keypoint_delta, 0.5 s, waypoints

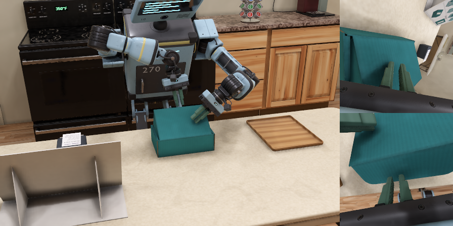R 28 657 1598, 18 97 -14, -97 14 -21, 13. L 91 681 1475, -75 65 -17, -63 -76 -13, 13. Base. Camera 1559, -1 40 91, 100 3 0

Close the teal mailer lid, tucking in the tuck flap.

R503523482 L498502500498498501504504502 B500500500
